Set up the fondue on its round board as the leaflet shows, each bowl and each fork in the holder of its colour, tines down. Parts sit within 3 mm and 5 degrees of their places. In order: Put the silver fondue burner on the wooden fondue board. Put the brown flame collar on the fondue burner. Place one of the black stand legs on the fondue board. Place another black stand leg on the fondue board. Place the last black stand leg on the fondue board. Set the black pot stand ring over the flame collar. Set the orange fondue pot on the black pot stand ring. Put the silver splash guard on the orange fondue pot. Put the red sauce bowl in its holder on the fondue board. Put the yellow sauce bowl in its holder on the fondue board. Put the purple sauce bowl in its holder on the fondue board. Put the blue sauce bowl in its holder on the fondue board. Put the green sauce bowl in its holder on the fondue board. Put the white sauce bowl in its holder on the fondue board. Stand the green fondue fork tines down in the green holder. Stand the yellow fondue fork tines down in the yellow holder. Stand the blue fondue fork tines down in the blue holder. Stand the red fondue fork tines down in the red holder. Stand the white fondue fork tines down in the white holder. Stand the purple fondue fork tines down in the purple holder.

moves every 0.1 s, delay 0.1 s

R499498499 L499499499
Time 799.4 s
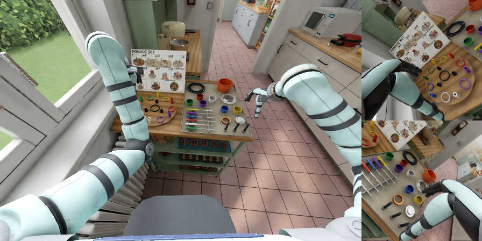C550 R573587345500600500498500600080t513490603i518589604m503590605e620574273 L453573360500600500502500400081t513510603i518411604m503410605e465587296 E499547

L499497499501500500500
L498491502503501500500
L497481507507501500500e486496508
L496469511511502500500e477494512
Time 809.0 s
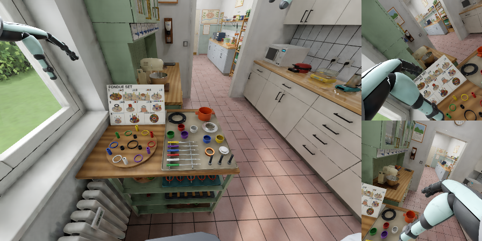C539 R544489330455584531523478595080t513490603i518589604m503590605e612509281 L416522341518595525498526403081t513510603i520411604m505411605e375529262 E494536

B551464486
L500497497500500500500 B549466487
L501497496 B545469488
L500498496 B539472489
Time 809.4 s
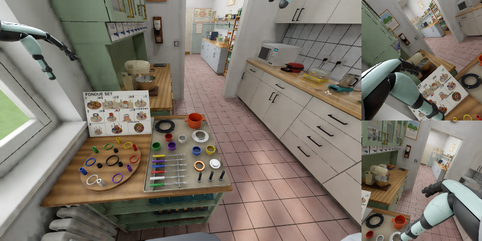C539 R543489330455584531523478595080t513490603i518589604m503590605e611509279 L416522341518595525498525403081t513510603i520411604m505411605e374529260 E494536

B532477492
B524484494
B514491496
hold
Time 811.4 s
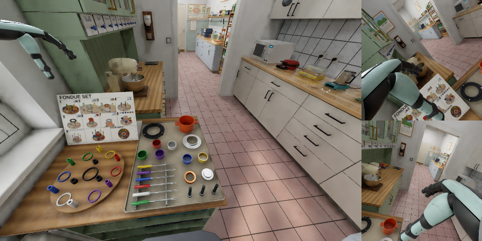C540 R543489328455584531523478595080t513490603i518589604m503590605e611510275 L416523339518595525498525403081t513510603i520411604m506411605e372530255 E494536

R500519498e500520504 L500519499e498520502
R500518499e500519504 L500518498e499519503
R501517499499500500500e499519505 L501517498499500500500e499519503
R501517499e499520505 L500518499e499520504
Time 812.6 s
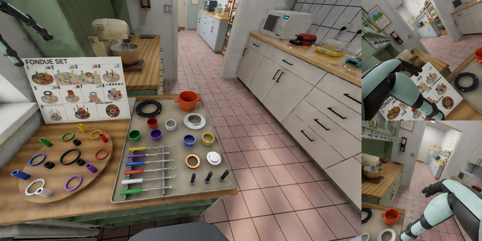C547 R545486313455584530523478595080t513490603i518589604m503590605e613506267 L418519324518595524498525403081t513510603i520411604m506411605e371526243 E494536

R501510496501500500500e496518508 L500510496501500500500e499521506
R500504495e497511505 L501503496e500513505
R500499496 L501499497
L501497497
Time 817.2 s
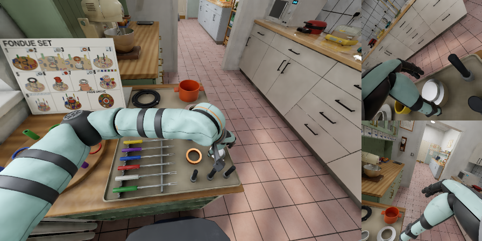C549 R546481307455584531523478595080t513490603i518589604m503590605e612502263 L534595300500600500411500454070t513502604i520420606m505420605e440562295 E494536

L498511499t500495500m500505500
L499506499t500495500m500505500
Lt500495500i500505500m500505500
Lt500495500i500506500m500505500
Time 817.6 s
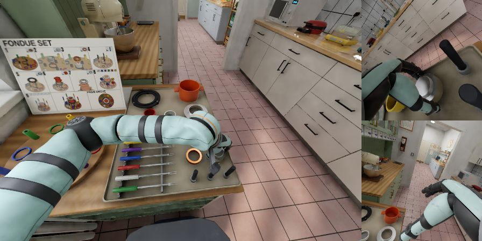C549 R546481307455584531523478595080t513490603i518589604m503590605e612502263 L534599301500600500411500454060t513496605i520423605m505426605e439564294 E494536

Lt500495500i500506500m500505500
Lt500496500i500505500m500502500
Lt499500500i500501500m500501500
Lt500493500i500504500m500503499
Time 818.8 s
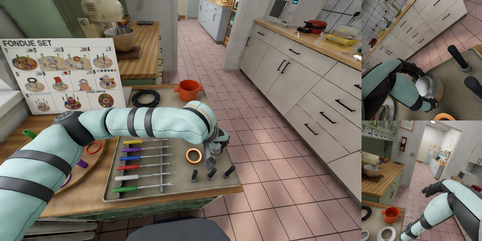C549 R546481307455584531523478595080t513490603i518589604m503590605e612502263 L525588300500600500411500454050t513492604i520430605m505430605e431558295 E494536

L449480499
L447486499
L446489499
L446491499e449499477
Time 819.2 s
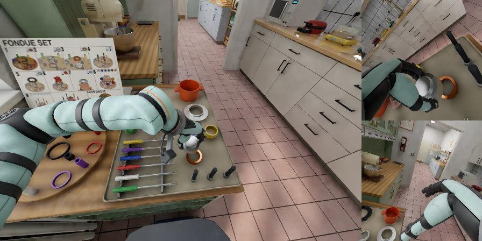C549 R546481307455584531523478595080t513490603i518589604m503590605e612502263 L502582300500600501411501454050t513492604i520430605m505430605e409554289 E494536

L446492499e452501473
L445494499
L445496499
L445497499
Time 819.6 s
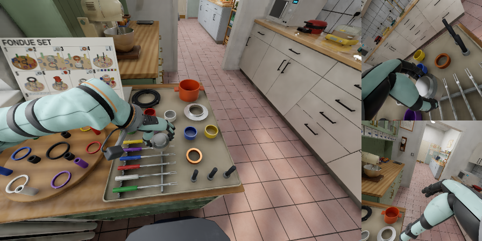C549 R546481307455584531523478595080t513490603i518589604m503590605e613502263 L479579300501600501411501454050t513492604i520430605m505430605e388553274 E494536

L445498499
L445498499
L445499499
L446501500
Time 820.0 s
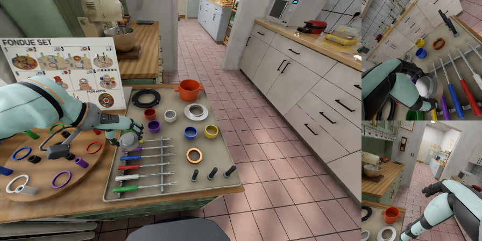C549 R546481307455584531523478595080t513490603i518589604m503590605e613502263 L455579300500600500411501454050t513492604i520430605m505430605e372550253 E494536

L446501500
L445502499e487487457
L446503499e491486461
L446505499e495481465
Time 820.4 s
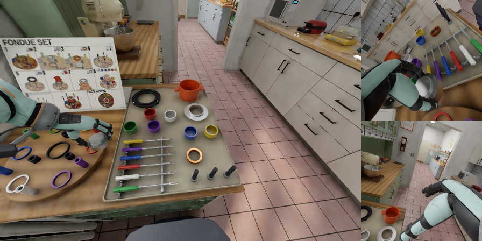C549 R546481307455584531523478595080t513490603i518589604m503590605e613502263 L431581300501600500411501454050t513492604i520430605m505430605e366543233 E494536

L446506499e499478472
L446507499
L447509499
L449512499
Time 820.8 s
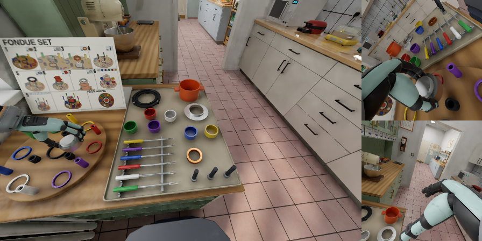C549 R546481307455584531523478595080t513490603i518589604m503590605e613502263 L407584301501600500411501454050t513492604i520430605m505430605e366533222 E494536

L455514498
L469514498
L483513498
L493507498
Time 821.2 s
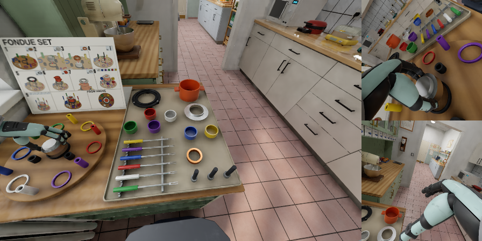C549 R546481307455584531523478595080t513490603i518589604m503590605e613502263 L393591301501600500411501454050t513492604i520430605m505430605e366535221 E494536

L498501498
hold
hold
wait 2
L502498498
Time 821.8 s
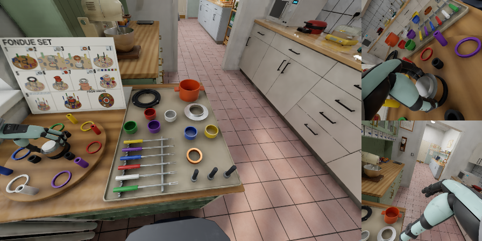C549 R546481307455584531523478595080t513490603i518589604m503590605e613502263 L392592300500600500411500454050t513492604i520430605m505430605e366535221 E494536

hold
hold
L501497498
hold
hold
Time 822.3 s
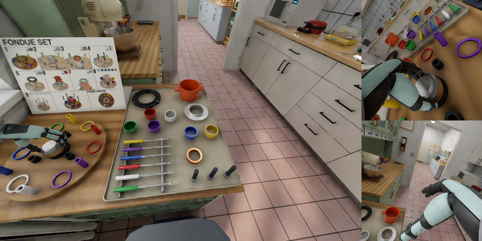C549 R546481307455584531523478595080t513490603i518589604m503590605e613502263 L393592300500600500411500454050t513492604i520430605m505430605e366535221 E494536

L501501499499500500500
L501504501498500500500
L500506501
L500505499
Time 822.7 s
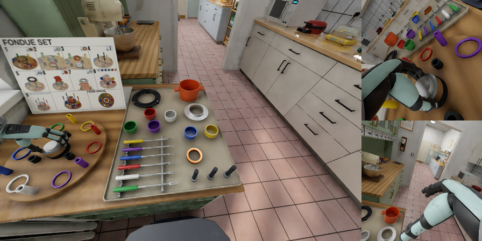C549 R546481307455584531523478595080t513490603i518589604m503590605e613502263 L393594301500600498411499454050t513492604i520430605m505430605e365539222 E494536

L501502498
hold
hold
hold
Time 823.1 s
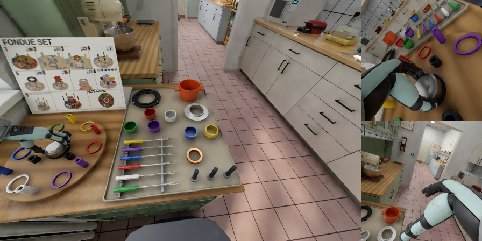C549 R546481307455584531523478595080t513490603i518589604m503590605e613502263 L393595301500600498411499454050t513492604i520430605m505430605e365539222 E494536

Lt502484498i498508499m500507499
Lt501495500i499503500m500502500
Lt500501500i500499500m500499500
Lt500501500i501499500m500499500
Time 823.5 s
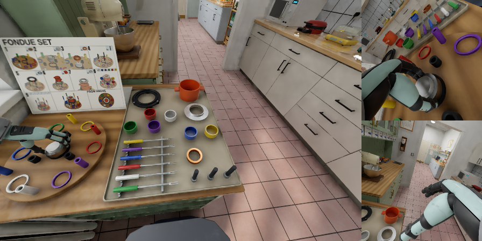C549 R546481307455584531523478595080t513490603i518589604m503590605e613502263 L393595301500600498411499454051t514493604i520429605m505430605e365539222 E494536

Lt500502500i501498500m500498500
L500496498t500502500i500498500m500498500
L500483499t500505500i500495500m500494500
L504471499500501500500t499506500i500494500m500493500
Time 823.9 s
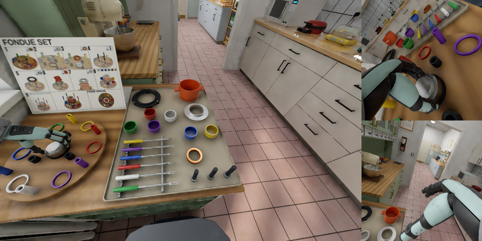C549 R546481307455584531523478595080t513490603i518589604m503590605e613502263 L393594301500600498411499454056t513495604i520427605m505427605e366537222 E494536

L520469498500506500500i500495500m500495500
L538472497500511500500t500502500i500498500m500498500
L549480497500515500500t500501500i500498500m500499500
L554488498500517500500m500499500
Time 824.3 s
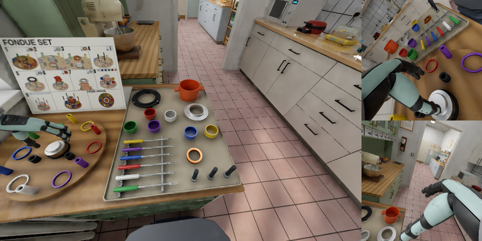C549 R546481307455584531523478595080t513490603i518589604m503590605e613502264 L404582301499600498406499465067t513500604i520422605m505422605e365539227 E494536

L555493498500517499500
L555496498500517499500
L556497497500517499500
L556498497500517499500
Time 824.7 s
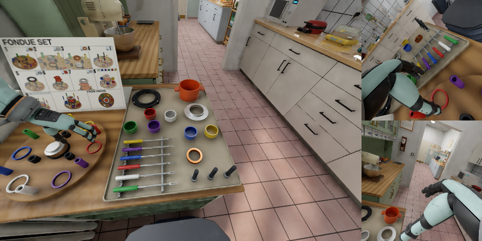C549 R546481307455584531523478595080t513490603i518589604m503590605e613502263 L428580300499600498400498491068t513501604i521421605m505421605e369550244 E494536

L556500498500517499500
L556501498500517499500
L555501497500517498500
L555503497501517498500
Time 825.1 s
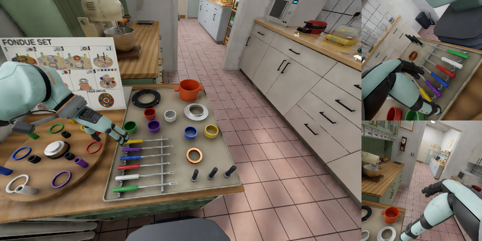C549 R546481307455584531523478595080t513490603i518589604m503590605e612502263 L453580299498600498402499517068t513501604i521421605m505421605e380557265 E494536

L556504497501517499500
L555505498500517499500
L555506498500517498500
L555507497500517498500
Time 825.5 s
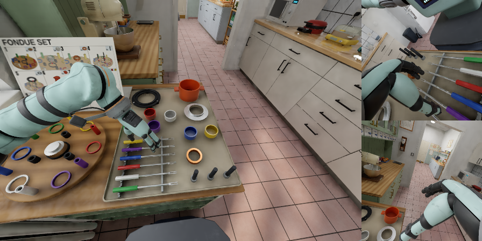C549 R546481307455584531523478595080t513490603i518589604m503590605e612502263 L478582299498600499410499543068t513501604i521421605m505421605e400561283 E494536

L554509497501517499500
L553512498501516499500
L550515498500515499500
L544517497500514498500
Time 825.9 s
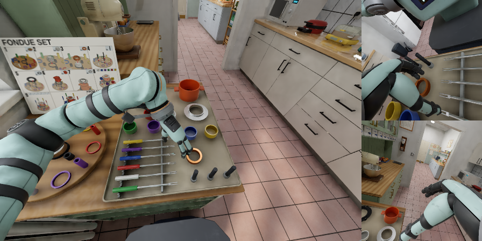C550 R546481307455584531523478595080t513490603i518589604m503590605e612502263 L501587298498600499424499565068t513501604i521421605m505421605e424563292 E494536

L530517498501509498500
L515515499501504499500
L505508499500502499500
L500502499
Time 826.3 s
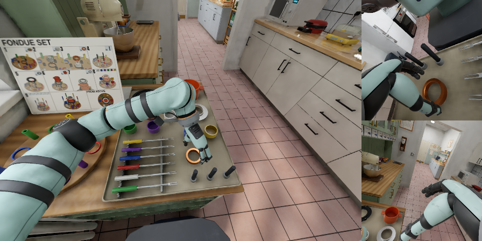C550 R546481307455584531523478595080t513490603i518589604m503590605e612502263 L513595298499600499432500574068t513501604i521421605m505421605e433566293 E494536

hold
hold
hold
hold
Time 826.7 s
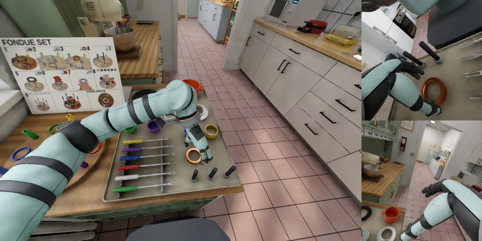C549 R546481307455584531523478595080t513490603i518589604m503590605e612502263 L513595298499600499433500574068t513501604i521421605m505421605e433567293 E494536

hold
L498499500
hold
hold
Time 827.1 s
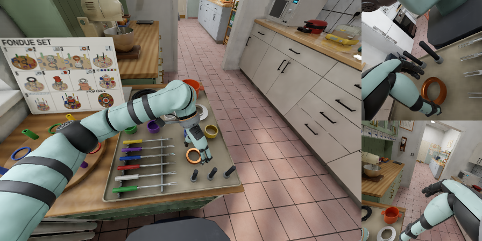C549 R546481307455584531523478595080t513490603i518589604m503590605e612502263 L513595298499600499432500574068t513501604i521421605m505421605e433567293 E494536

hold
L499504498
L498510498501500499500t500497500i499503500m500503500e500512496
L498510499t500495500i499505500m500505500e500512496
L499507499t500495500e501507498
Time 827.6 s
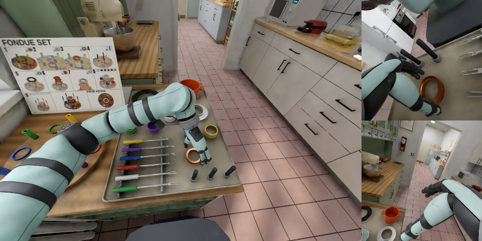C549 R546481307455584531523478595080t513490603i518589604m503590605e612502263 L513598298500600500432500574066t513500604i520422605m505422605e433570292 E494536

Lt500495500i500505500m500505500e501504499
Lt500495500i500505500m500505500
L499499499t500495500i500505500m500505500
Lt500495500i500505500m500505500
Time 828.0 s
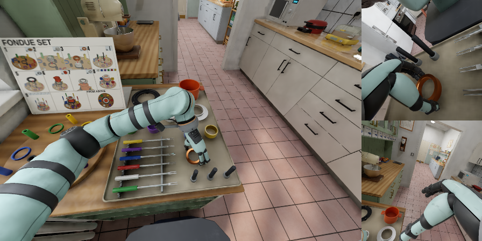C549 R546481307455584531523478595080t513490603i518589604m503590605e612502263 L513600298500600500433500574054t513494604i520428605m505428605e433571291 E494536

Lt500499500i500501500m500501500
Lt500493500i500503500m500503499
Lt500486499i500505500m500505499
Lt501482499i500508500m500508499
Lm500508499
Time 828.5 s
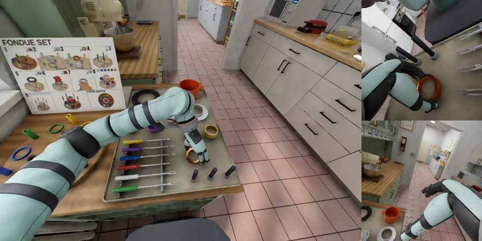C549 R546481307455584531523478595080t513490603i518589604m503590605e612502263 L513600298500600500432500574050t513492605i520430605m505429605e433571292 E494536

L499497499t501483498i499509499m500510498
L498489499
L494479499500498500500
L480470499500494500500m500509499
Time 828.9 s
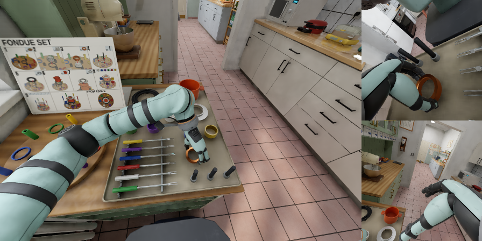C549 R546481307455584531523478595080t513490603i518589604m503590605e612502263 L512596298500600500432500573050t513492605i520430605m505430605e432568292 E494536

L465467499500490500500
L455471499500486500500
L449477500500484500500
L446483500499484500500
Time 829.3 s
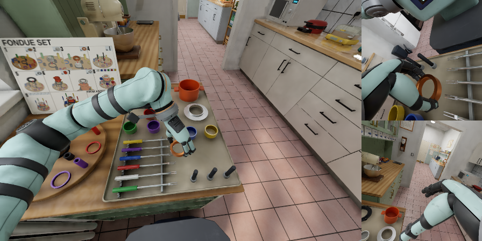C549 R546481307455584531523478595080t513490603i518589604m503590605e612502263 L493583298501600501418500558050t513492605i520430605m505430605e411561289 E494536

L446487500499484500500
L445489500499483500500
L444491500499483501500e453494464
L444493500499483501500
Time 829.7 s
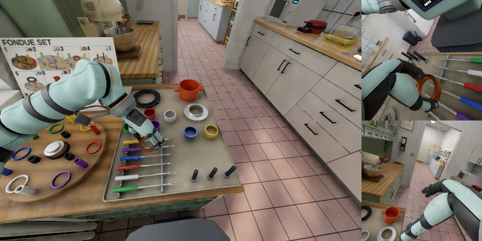C549 R546481307455584531523478595080t513490603i518589604m503590605e612502263 L469579299501600501406500535050t513492605i520430605m505430605e389558274 E494536

L444494500499483501500
L444495500499483501500
L444497501500483500500
L444499501500482500500
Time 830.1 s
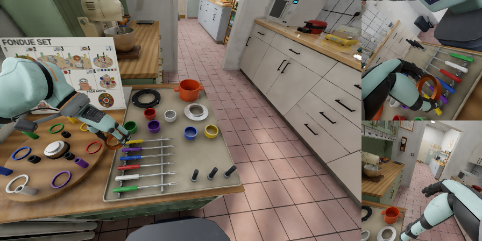C549 R546481307455584531523478595080t513490603i518589604m503590605e613502263 L445577299501600501400501509049t513492605i520431605m505430605e373553254 E494536

L444500500499482501500
L444501500499483501500
L444502500500483501500
L444504500500483501500
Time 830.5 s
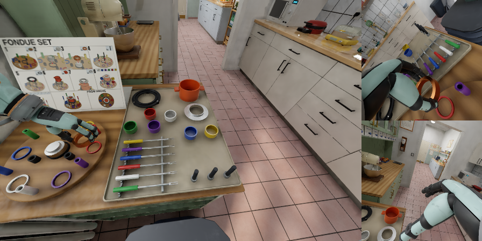C549 R546481307455584531523478595080t513490603i518589604m503590605e613502263 L420578300501600500402501482049t513492605i520432605m505430606e366544233 E494536

L445507500500483501500
L449510500500484501500
L454513500500485501500
L468515499500489501500
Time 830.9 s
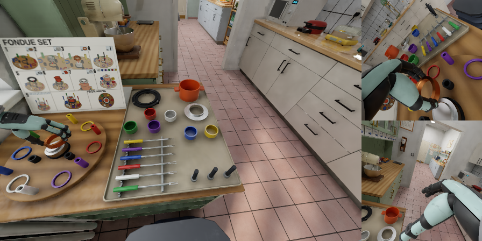C549 R546481307455584531523478595080t513490603i518589604m503590605e613502263 L398583301501600501409501458049t513492605i520432605m505430606e366533221 E494536

L483514498500495501500
L492507498500498501500
L498501498
hold
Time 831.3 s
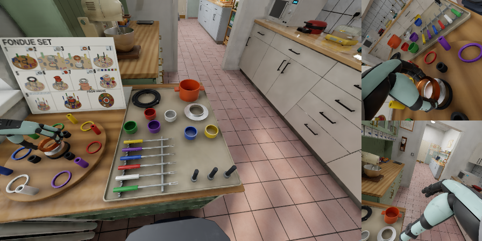C549 R546481307455584531523478595080t513490603i518589604m503590605e613502263 L393587301500600500411501454049t513492605i520432605m505430606e367532220 E494536

L501498498
hold
Le498507499
L500499495503499501500e500500493
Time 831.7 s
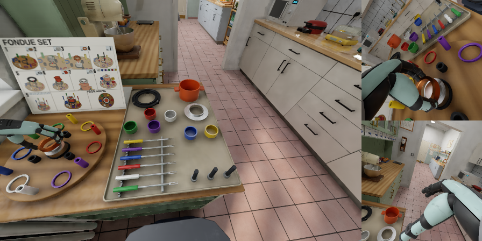C549 R546481307455584531523478595080t513490603i518589604m503590605e613502263 L393588301500600500411500454049t513492605i520432605m505430606e366533220 E494536

L503500494505499502500e503489492
L505502495503501502500
L503503496
L501505497e498507499
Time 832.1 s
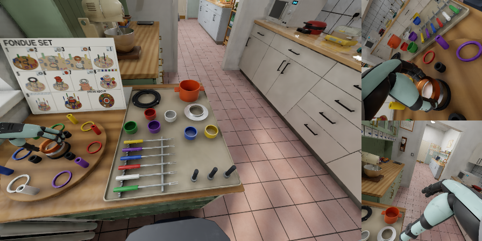C549 R546481307455584531523478595080t513490603i518589604m503590605e613502264 L393589300498600505411500454049t513492605i520432605m505430606e367531218 E494536

L500505498501500500500e498509499
L501502498e499505500
L501499498
hold
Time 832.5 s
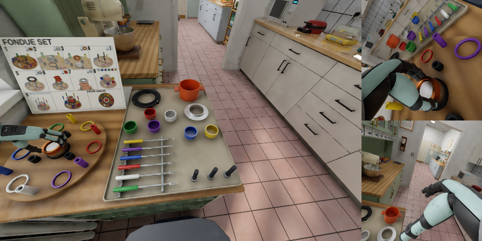C549 R546481307455584531523478595080t513490603i518589604m503590605e613502263 L394591300498600506411501454049t513492605i520432605m505430606e366533218 E494536

hold
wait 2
L501498497
hold
hold
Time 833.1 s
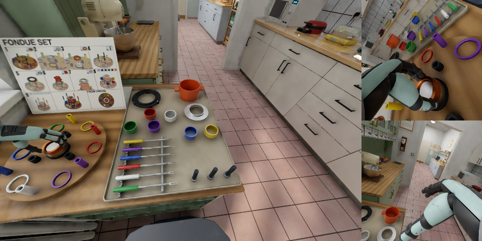C549 R546481307455584531523478595080t513490603i518589604m503590605e613502263 L394591299498600506411501454049t513492605i520432605m505430606e366533218 E494536

hold
Lt500491499i500503500m500505499
Lt500499500i500501500m500501500e499505500
Lt500501500i500499500m500499500
Lt500501500i500498500m500498500e498508498
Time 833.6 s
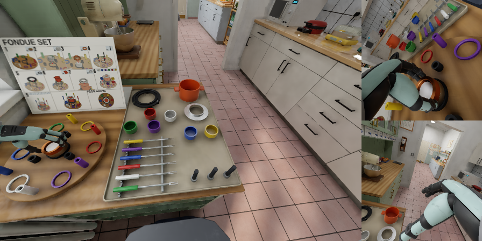C549 R546481307455584531523478595080t513490603i518589604m503590605e613502263 L394591299498600506411501454051t513493604i520431605m505429606e366534217 E494536

L501498497t500502500i500497500m500498500
L501495497t500502500i500497500m500497500e499506500
L501484498t500508500i500491500m500492500e499506498
L504471498500501500500t500497500i500504500m500503500
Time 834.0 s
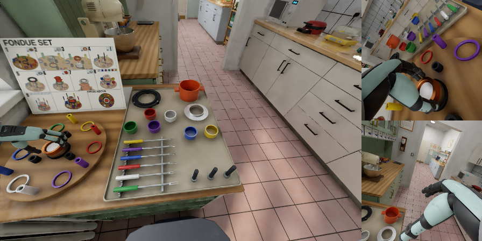C549 R546481307455584531523478595080t513490603i518589604m503590605e613502263 L394588299498600506411501454058t513496605i520427605m505425606e365538216 E494536

L518467495499506499500t500489500i500511500m500511500
L533470493499512499500t500488500i500512500m500512500e504480510
L541477492499515498500t500489500i500512500m500512500e503486514
L542484491498516497500t500490500i500505500m500506499e499506518
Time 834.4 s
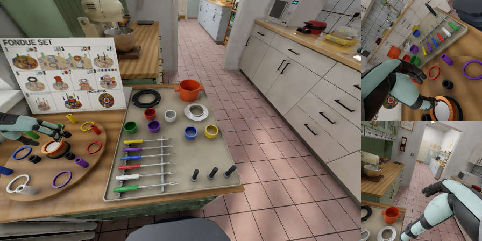C549 R546481307455584531523478595080t513490603i518589604m503590605e613502264 L406576298500600505405501468038t513487605i520437605m505435606e366532220 E494536

L543488490498517497500i500505500m500506500
L546491491498519497500t500497500i500503500m500505500
L548492491499519497500i500501500m500501500
L550493491499519497500t500495499i499504500m500503499
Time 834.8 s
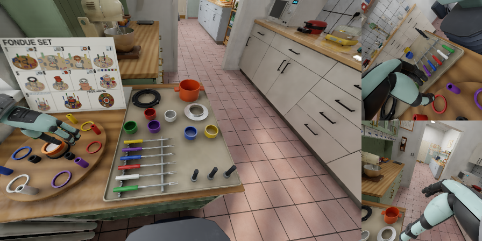C549 R546481307455584531523478595080t513490603i518589604m503590605e613502263 L426572294504600501400504495026t513480605i520442605m505442606e366543233 E494536

L550494490498518497500t500499500i500501500
L549494491498518497500t500494499i500503499m500504499
L549495491498519497500t500501500i500499500m500501500
L549496491499519497500
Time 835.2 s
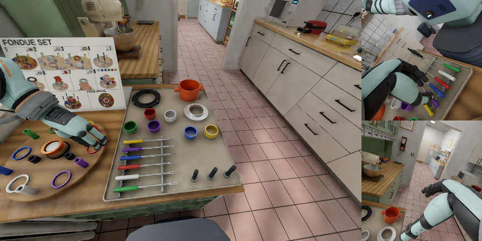C549 R546481307455584531523478595080t513490603i518589604m503590605e613502263 L448570290507600497403508524020t513477604i520445605m505444605e372551253 E494536

L548497491499518496500
L549498491498518496500
L549499491498518497500m500499500
L549500491498518497500
